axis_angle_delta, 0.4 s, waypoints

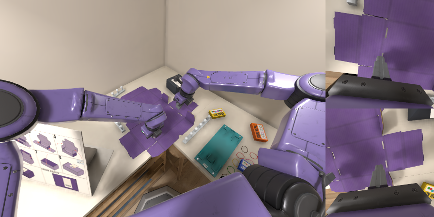R 507 -242 94, 20 10 -97, 40 -92 -2, 0. L 416 -59 41, 18 7 -98, 40 -92 1, 0. Base. Head -18 50. Camera 123 -24 592, 61 -20 -77, -31 -95 0

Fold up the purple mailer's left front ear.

right position: 1.2 6.9 -2.7; rotation: 0.05 -0.99 0.11 5.4
left position: -7.9 4.9 0.3; rotation: -0.19 0.89 0.42 1.4; gripper: 0.0
base: 0.0 0.0 0.0
head: -0.1 0.1
